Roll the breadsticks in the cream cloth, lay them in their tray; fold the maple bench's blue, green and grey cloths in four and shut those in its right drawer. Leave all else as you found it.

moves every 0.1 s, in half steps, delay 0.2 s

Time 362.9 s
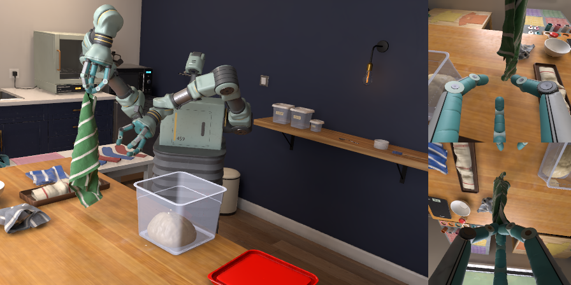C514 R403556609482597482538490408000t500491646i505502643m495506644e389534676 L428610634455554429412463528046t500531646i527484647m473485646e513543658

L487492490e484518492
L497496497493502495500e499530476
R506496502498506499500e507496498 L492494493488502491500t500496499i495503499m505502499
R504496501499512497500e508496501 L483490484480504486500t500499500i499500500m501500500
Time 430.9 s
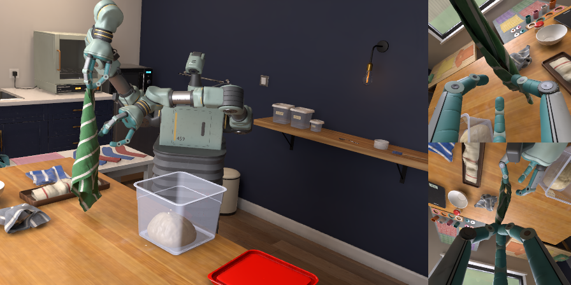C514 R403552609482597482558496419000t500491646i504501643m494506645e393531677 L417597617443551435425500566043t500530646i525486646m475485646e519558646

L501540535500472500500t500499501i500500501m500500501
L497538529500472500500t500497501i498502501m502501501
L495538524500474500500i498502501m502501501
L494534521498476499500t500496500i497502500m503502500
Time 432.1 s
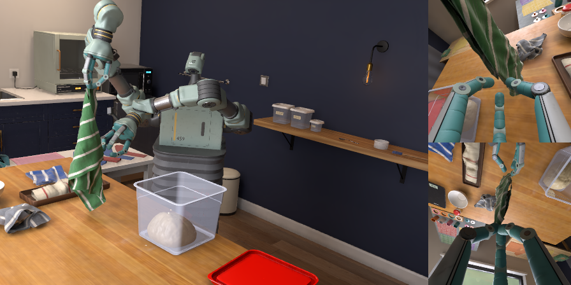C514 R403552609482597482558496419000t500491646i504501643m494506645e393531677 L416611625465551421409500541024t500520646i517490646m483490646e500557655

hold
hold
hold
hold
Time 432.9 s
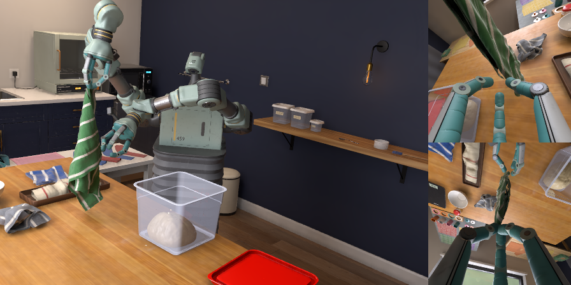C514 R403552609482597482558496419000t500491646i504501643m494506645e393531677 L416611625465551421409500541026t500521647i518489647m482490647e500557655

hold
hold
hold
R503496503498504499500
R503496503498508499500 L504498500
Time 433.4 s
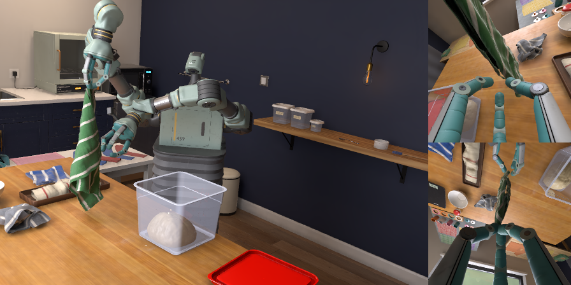C514 R403552609482597482558496419000t500491646i504501643m494506645e393531677 L416611625465551421409500541026t500521647i518489647m482490647e500557655

R503498503498512499500
R503498503496514499500 L505500498
R504498501497516497500 L507500498497500501500
R503496503495518496500 L508500497
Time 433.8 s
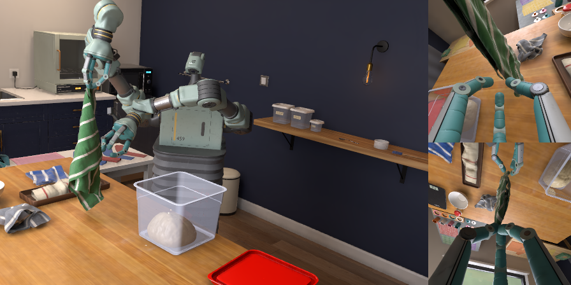C514 R403552609482597482555495417000t500491646i504501643m494506645e393531677 L416611625465551421409500541026t500521647i518489647m482490647e501557654

R503496503495520496500 L508500497
R503496503495522496500 L508500497
R503498503497522497500 L508500497497500501500
R503498503497522497500 L510500496
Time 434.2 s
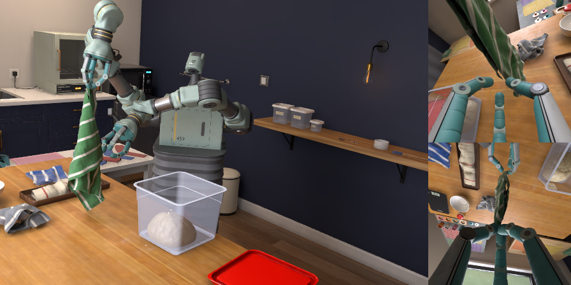C514 R403552609482597482546492412000t500491646i504501643m494506645e393531677 L417611624465550421409500541026t500521647i518489647m482490647e501557654

R503498503497520497500 L509500495
R503496503495520496500 L509500495
R503496503495518496500 L508500497499500502500
R503496503496516499500e504498500 L507500498
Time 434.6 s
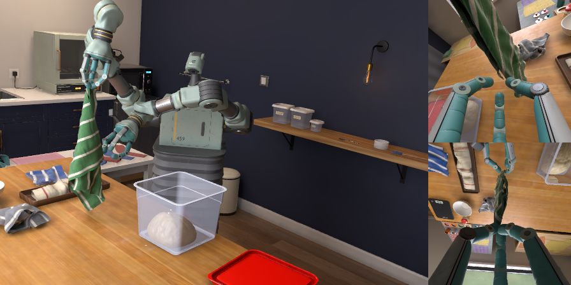C514 R403552609482597482535489407000t500491646i504501643m494506645e393531677 L418612623464549420409500541026t500521647i518489647m482490647e502558653

R503498503496514499500 L507500498497500501500
R505496504498510499500
hold
hold
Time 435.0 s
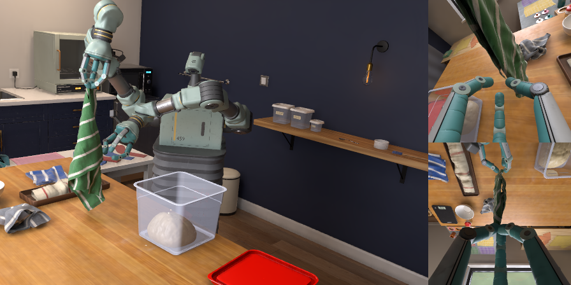C514 R403552609482597482526487404000t500491646i504501643m494506645e393531677 L418612622464548420409500541026t500521647i518489647m482490647e503558653

R503498503500502500500
hold
hold
hold
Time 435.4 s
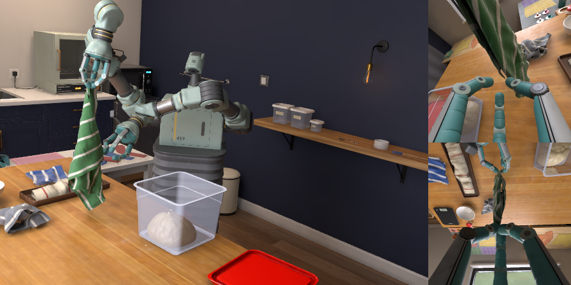C514 R403552609482597482524487404000t500491646i504501643m494506645e393531677 L418612622464548420409500541026t500521647i518489647m482490647e503558653

hold
L500498500
L499502497
L496506494
L495508491
L492508488
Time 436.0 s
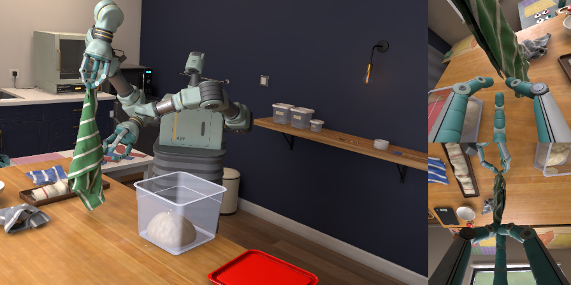C514 R403552609482597482524487404000t500491646i504501643m494506645e393531677 L418613621464548420409500541026t500521647i518489647m482490647e502559653

L492510488i499501500
L492510488
L491510490
L492508493
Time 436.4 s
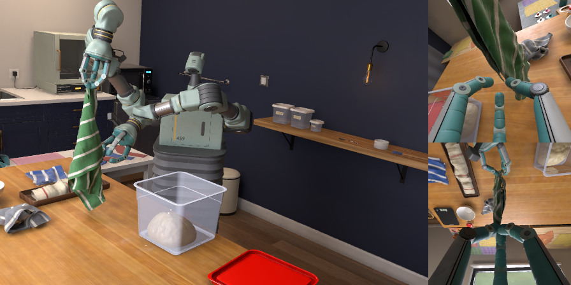C514 R403552609482597482524487404000t500491646i504501643m494506645e393531677 L416615619464548420409500541025t500521647i518490647m482490647e501561652

L496506494
L499502497
hold
hold
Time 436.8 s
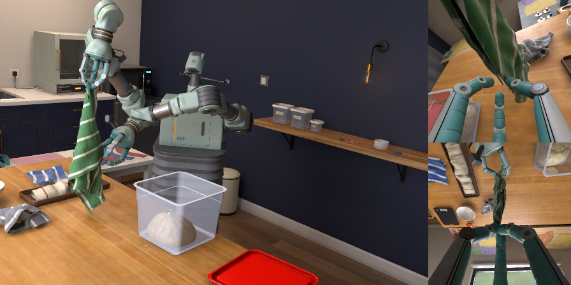C514 R403552609482597482524487404000t500491646i504501643m494506645e393531677 L415617618464548420409500541025t500521647i517490647m482490647e500563652

hold
hold
hold
hold
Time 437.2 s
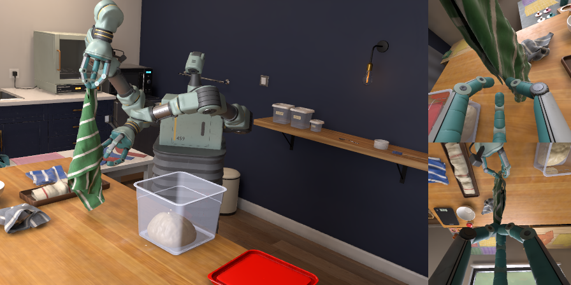C514 R403552609482597482524487404000t500491646i504501643m494506645e393531677 L415617617464548420409500541025t500521647i517490647m482490647e500563652

hold
hold
hold
hold
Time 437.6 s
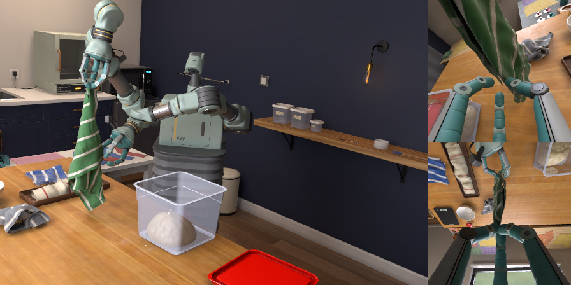C514 R403552609482597482524487404000t500491646i504501643m495506645e393531677 L415617617464548420409500541025t500521647i517490647m482490647e500563652

hold
Lt500497500i498501500m503502500
L501496503t500496498i495503498m505503498
Lt500497500i497501500m503502500
L499498502t500497499i497502499m503502499
L499498504t500495498i494503497m506504497
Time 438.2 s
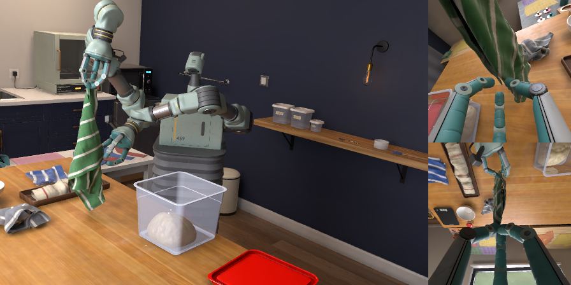C514 R403552609482597482524487404000t500491646i504501643m495506645e393531677 L415617617464548420409500541018t500518646i514492646m485491646e500563652

Lt500499500i499501500m501501500
Lt500497499i495503498m505503498
Lt500502501i502499501m499499501
Lt500497499i497502498m504502498
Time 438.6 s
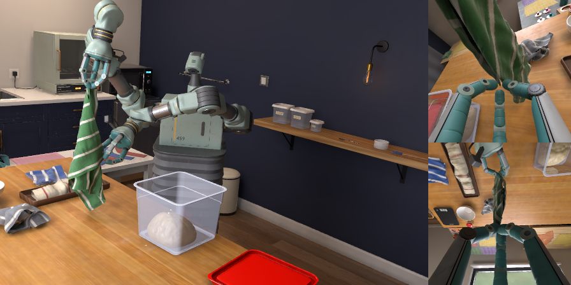C514 R403552609482597482524487404000t500491646i504501643m495506645e393531677 L414617618464548420409500541010t500514646i511494645m489494645e500563652

Lt500502501i502499501m498498501
Lt500498499i497502499m503501499
Lt500494497i493504496m507504496
Lt500491496i489506494m510506494
Lm508505495
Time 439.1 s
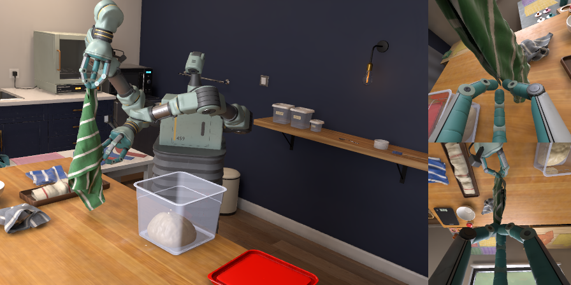C514 R403552609482597482524487404000t500491646i504501643m495506645e393531677 L414617618464548420409500541007t500513645i509495644m491494644e500563652

hold
Lm506503497
L501498503t500495498
hold
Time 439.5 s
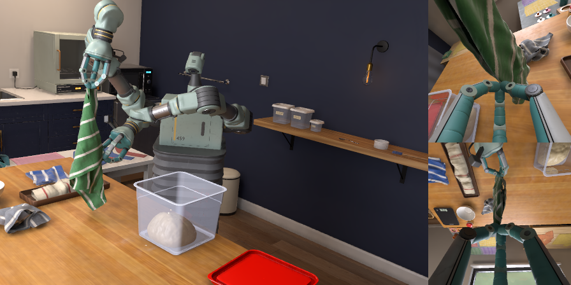C514 R403552609482597482524487404000t500491646i504501643m495506645e393531677 L414617618464548420409500541000t500509644i506497643m495498642e500563652

L499498504i492504496
Lm507503497
hold
Lt500494497
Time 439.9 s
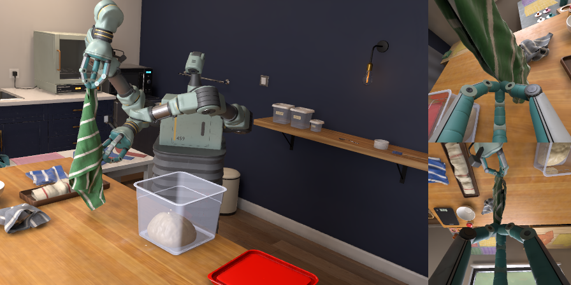C514 R403552609482597482524487404000t500491646i504501643m495506645e393531677 L414617618464548420409500541000t500509644i506497643m495498642e499563652

Li491505495m507503496
hold
Lm508504496
hold
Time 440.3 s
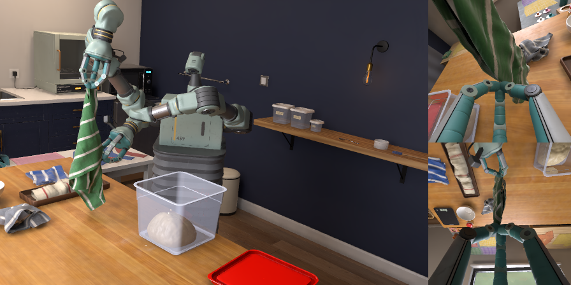C514 R403552609482597482524487404000t500491646i504501643m495506645e393531677 L414617618464548420409500541000t500508644i506497644m495498643e499563652

hold
L505494504
L508492507503502499500
L512490509505502498500m509504495
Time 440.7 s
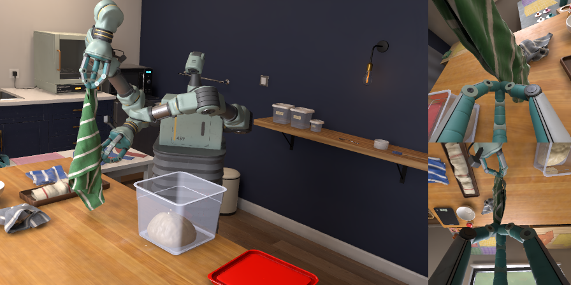C514 R403552609482597482524487404000t500491646i504501643m495506645e393531677 L414617618464548420409500541000t500508644i506498644m495498644e499563652

L515488510505502498500t500502503i501498503m499498503
L517488511506502496500t500500503i500499503m500499503
L518486514506504496500t500498502i498500502m501500502
L518486514506504496500t500495500i496502500m503502500
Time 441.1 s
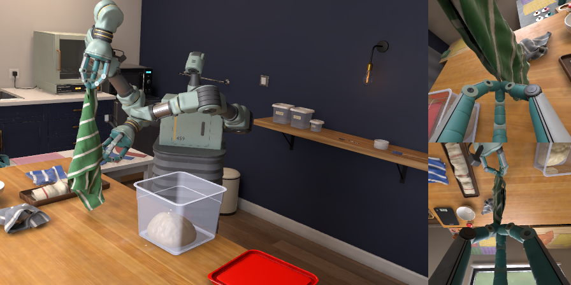C514 R403552609482597482524487404000t500491646i504501643m495506645e393531677 L415616619464550421409500542001t500510646i508496646m494497646e502561652

L518486514508504497500t500497498i496502497m504502498
L515490510t500493497i491505495m508505496
Lt500495497i493504496m507504496
L505496504t500495498m506503497
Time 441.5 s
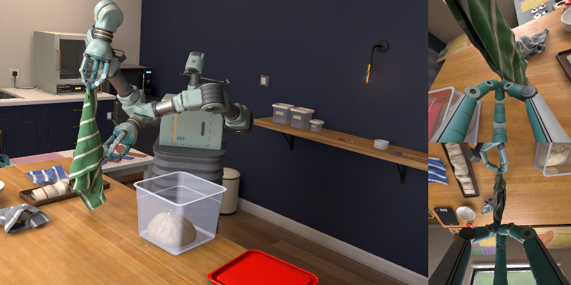C514 R403552609482597482524487404000t500491646i504501643m495506645e393531677 L418614621463554424410500544000t500508647i507496647m494497647e505560651

L503496503
hold
hold
L501498503497500501500i494503497
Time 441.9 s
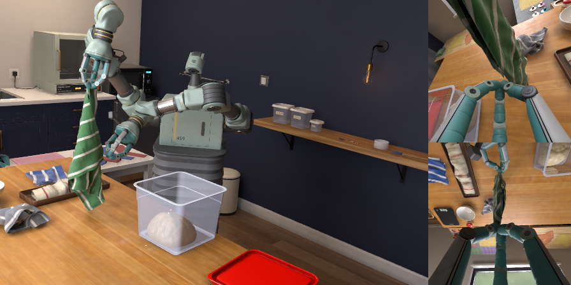C514 R403552609482597482524487404000t500491646i504501643m495506645e393531677 L418614621463555425410500544000t500508647i507497647m494497647e505559651

L499498502497500503500t500498499i496502498m503502498
L497500503494498504500t500503499i502498499m497498499
L494500504492498503500
L492500503490498504500t500508500i507496500m492495500
L490498503491498505500t500503500i504498500m496498500
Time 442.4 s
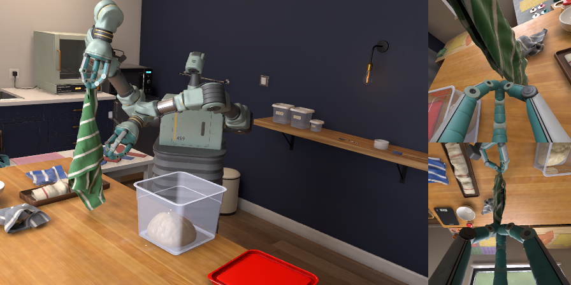C514 R403552609482597482524487404000t500491646i504501643m495506645e393531677 L418614621463553423410500543002t500510647i508496647m493496647e504560651

L491498501491498505500t500507500i508496500m493496500
L494498500t500505500m495497500
L495500496
L496502494
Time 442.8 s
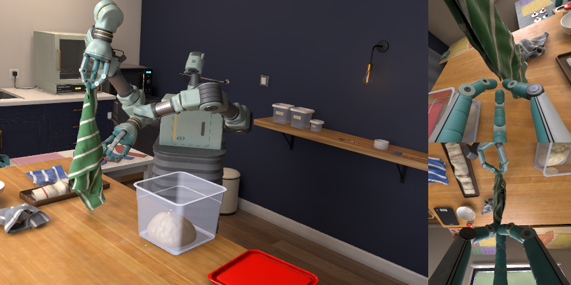C514 R403552609482597482524487404000t500491646i504501643m495506645e393531677 L416614621463548421409500542016t500516646i514492646m486492646e501560652

L496504490
L494506487
L494506487
L494506487
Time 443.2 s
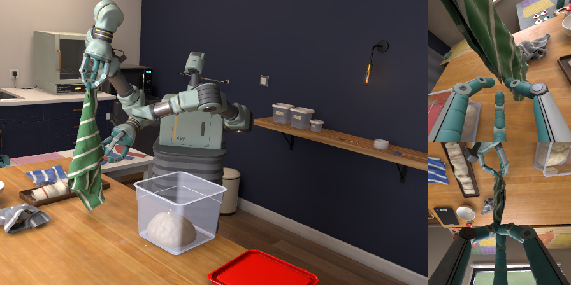C514 R403552609482597482524487404000t500491646i504501643m495506645e393531677 L415615619463547420409500542023t500519647i517491646m483491646e501561652

L496506488
L497504490
hold
hold
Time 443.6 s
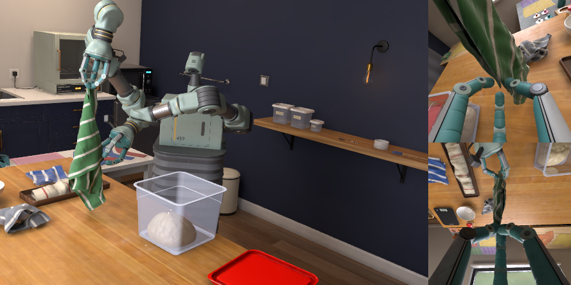C514 R403552609482597482524487404000t500491646i504501643m495506645e393531677 L414617617463547420409500542023t500519647i517490646m483490646e500563652

hold
hold
hold
hold
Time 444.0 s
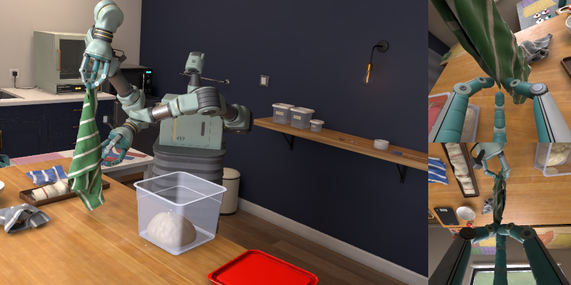C514 R403552609482597482524487404000t500491646i504501643m495506645e393531677 L413617616463547420409500542023t500519647i517490646m483490646e500564651

hold
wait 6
L507494509t500501500i501499500m499499500
L510488517t500502500m498499500
L515482527i501499500
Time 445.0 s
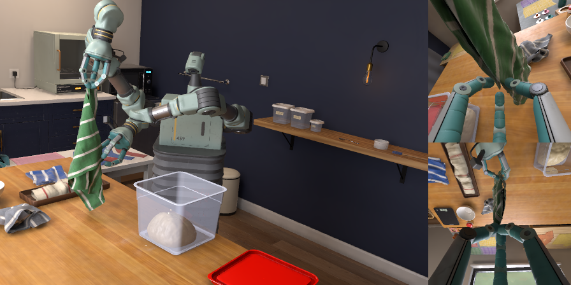C514 R403552609482597482524487404000t500491646i504501643m495506645e393531677 L414617616463547420409500542023t500519647i517490646m483490646e500564651

L518476535t500502500i502499500m498499500
L521476540
L521474540t500502500
L518478535
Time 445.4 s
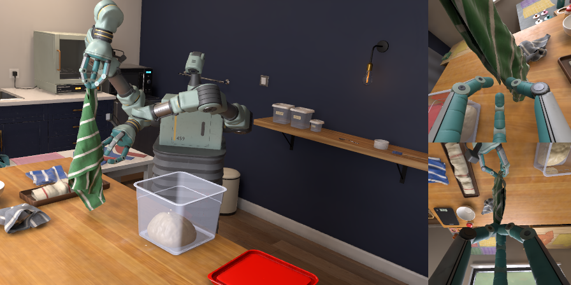C514 R403552609482597482524487404000t500491646i504501643m495506645e393531677 L416614621463547420409500542028t500522647i519489646m481489646e501560653

L516482530
L512488520
hold
hold
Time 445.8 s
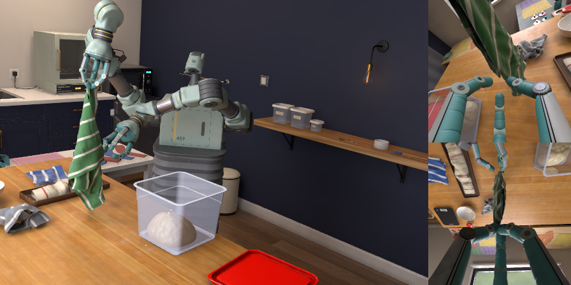C514 R403552609482597482524487404000t500491646i504501643m495506645e393531677 L418611626463547420409500542029t500523647i519489646m481489647e502556654

L503496503
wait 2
R502496505502494501500
R502496505501490503500 L503498503500502500500
R502496505503484503500 L503500503
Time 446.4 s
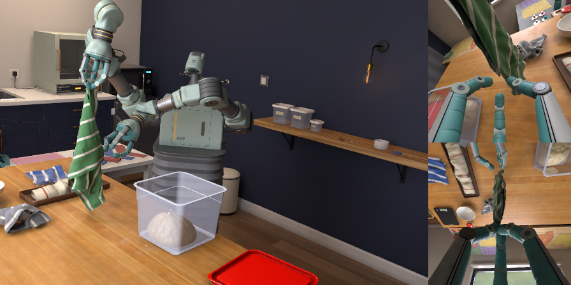C514 R403552609482597482525487404000t500491646i504501643m495506645e393531677 L418611626463547420409500542029t500523647i519489646m481489647e502556654

R502498505503480503500 L505502504501504498500i501499500m499499500
R502498507505476504500 L505502504501506498500
R502498507505474504500 L506502502503506499500
R499498508506470507500 L506502502503506499500
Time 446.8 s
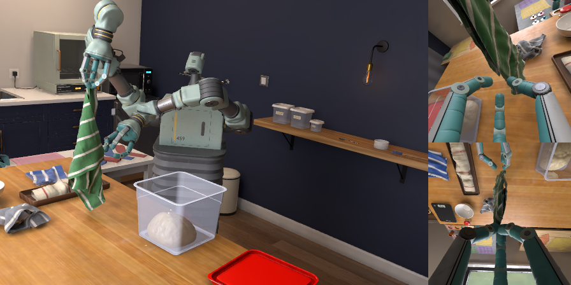C514 R403552610482597482534489407000t500491646i504501643m495506645e393531678 L418612627462548421410501544030t500523647i520488646m480488647e503556654

R499496508506468507500 L507504505503506499500t500501500
R499496508506466507500 L507504505503508499500
R501496509506464507500 L507504505503508499500
R501498509506462507500 L507504505503508499500
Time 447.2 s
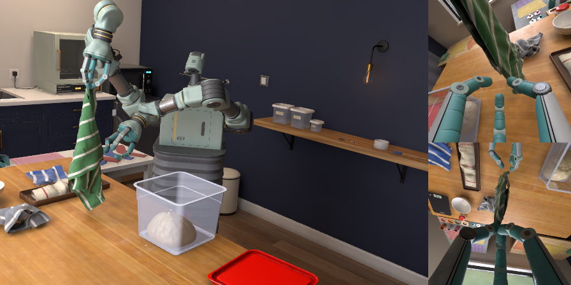C514 R402552611482597482550494414000t500491646i504501643m494506645e392530679 L419613627459549423412500547031t500524647i520488647m480488647e505557652

R499498508508460507500 L507506505503508499500
R499498508508460507500 L507506505503508499500
R499496508508458507500 L507506505503508499500i501500500m499500500
R501496509508456507500 L507506503503508499500
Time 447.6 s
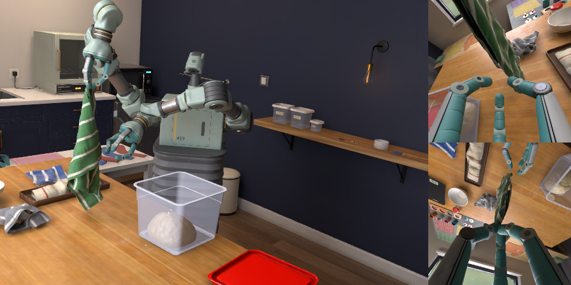C514 R402552611482597482568499426000t500491646i504501643m494506645e391529680 L419614627456551426414500551032t500524647i520488647m480488647e507558651

R498496510510456508500 L507506503503510499500
R500498511510454508500 L507506505501510498500
R498498510509454510500 L507506505501510498500
R500498511509454510500 L507506505501510496500
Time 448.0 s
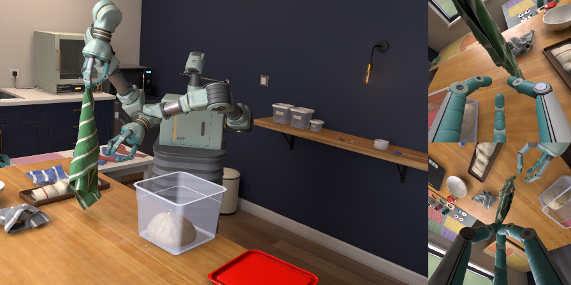C514 R401552612482597482583506445000t500491646i504501643m494506645e391529681 L420615628453552429417500555032t500524647i521488647m479488647e510559649

R498498510509454510500 L507506503503510497500t500501500
R498496510510452508500 L507506505503510499500
R498496510508452507500 L507506505503510499500
R500496511508454507500 L506504502503510499500
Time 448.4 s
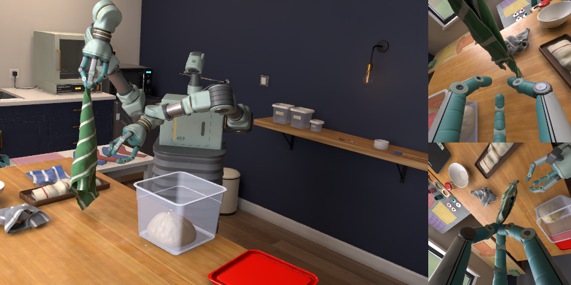C514 R401552613481597482594513469000t500491646i504501643m494506645e391528683 L421617628450554432420501560033t500525647i521488647m479488647e513561647

R500496511508454507500 L506504502503510499500i501499500m499499500
R501498509509454510500 L505504504503510499500
R499498508509454510500 L505506504502510501500
R499498508509456510500 L506506502500510500500
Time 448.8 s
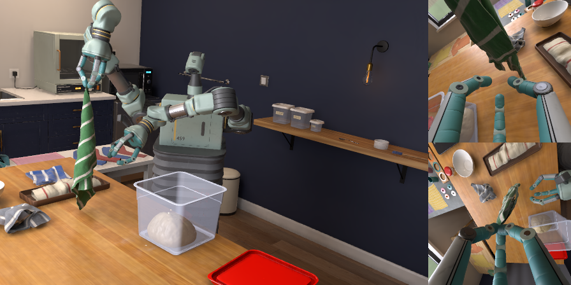C514 R400552615482597482598517495000t500491646i504501643m494506645e390528684 L421618628446555436423500564034t500525647i522487647m478488647e516562646

R499496508508456507500 L506504502500510500500
R501496509508458507500 L506504502501510498500
R500496511508458507500 L503502503503510499500t500501500
R498498510508460507500 L503502503503510499500
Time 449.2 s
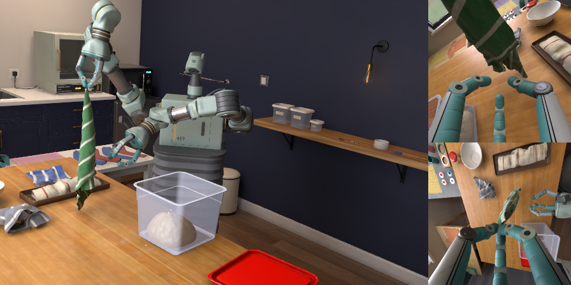C514 R399552615482597482595522520000t500491646i504501643m494506645e389527686 L421619628443555439427500569035t500525647i522487647m478487647e518564644

R499498508508462507500 L504502501502508501500
R499498508508462507500 L504502501500508500500
R501496509508462507500 L502502501500508500500
R501496509506462507500 L502502501500510500500
